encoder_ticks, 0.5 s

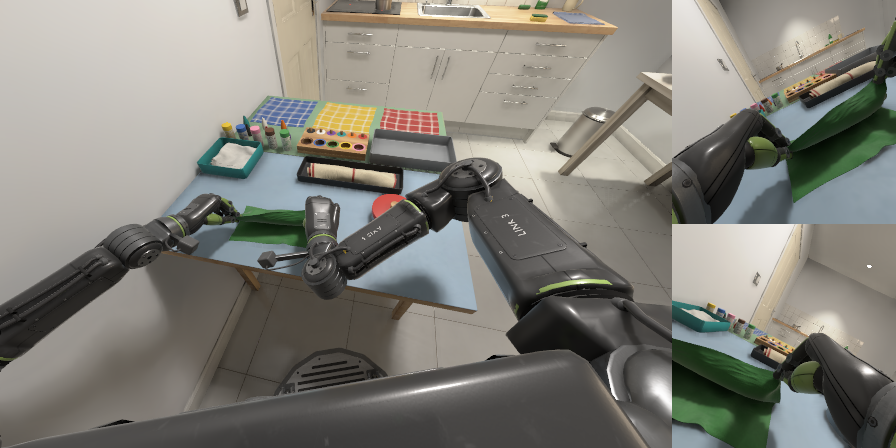R joints 79 15 -114 119 -6 -108 123, 475 1 82, 68 9 -73, 73 -18 66, 0, tips 12 51 122, 22 45 124, 3 51 127, -12 47 122, -27 49 110. L joints 30 64 -46 113 47 -22 34, 511 205 52, 33 -40 -85, -84 29 -46, 0, tips 15 -44 125, 22 -51 126, 6 -48 125, -13 -46 122, -28 -49 109. Torso joints 337. Base. Camera 96 -9 518, 60 -9 -79, -14 -99 0
2944,2214,753,3405,1981,822,3448,0,12,51,122,22,45,124,3,51,127,-12,47,122,-27,49,110,2388,2777,1526,3333,2580,1798,2438,0,15,-44,125,22,-51,126,6,-48,125,-13,-46,122,-28,-49,109,337,0,0,2048

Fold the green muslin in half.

2912,2201,729,3400,1967,808,3469,0,20,84,101,18,25,113,5,35,119,-12,47,122,-28,50,110,2359,2780,1533,3333,2559,1816,2446,0,21,-85,102,18,-27,113,5,-37,119,-13,-46,122,-28,-49,109,336,0,0,2048
